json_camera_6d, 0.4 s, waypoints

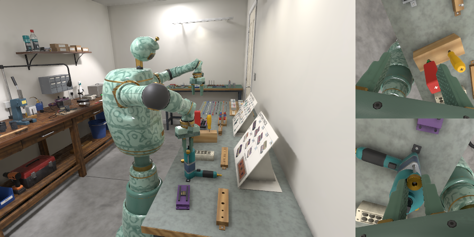R 50 152 1020, 3 95 30, -94 13 -31, 21. L 148 -186 1562, 4 96 29, 71 17 -68, 68. Base. Camera 613, -4 -95 -29
{"right": {"position": [0.050, 0.152, 1.020], "rotation": [0.339, 0.267, -0.902, -0.940, 0.131, -0.314], "gripper": 0.021}, "left": {"position": [0.148, -0.186, 1.562], "rotation": [0.700, -0.235, 0.675, 0.713, 0.174, -0.679], "gripper": 0.068}, "base": [0.000, 0.000, 0.000]}

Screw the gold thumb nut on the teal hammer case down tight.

{"right": {"position": [0.050, 0.151, 1.020], "rotation": [0.335, 0.269, -0.903, -0.941, 0.139, -0.308], "gripper": 0.000}, "left": {"position": [0.148, -0.186, 1.562], "rotation": [0.699, -0.235, 0.675, 0.713, 0.174, -0.679], "gripper": 0.068}, "base": [0.000, 0.000, 0.000]}
